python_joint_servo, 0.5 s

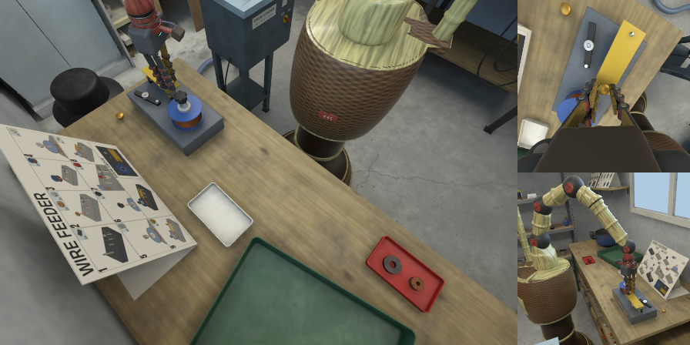R joints 57 21 37 87 -1 34 24, 343 -475 895, 0 -1 -100, -98 -18 1, 23. Torso joints 268. Camera 748 3 1438, -40 -17 -90, -43 90 2
arm.servo_j([0.986, 0.372, 0.644, 1.517, -0.013, 0.601, 0.411])
arm.gripper.move(0.023)
torso.move(0.268)

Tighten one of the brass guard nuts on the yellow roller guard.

arm.servo_j([0.988, 0.365, 0.648, 1.523, -0.005, 0.589, 1.638])
arm.gripper.move(0.014)
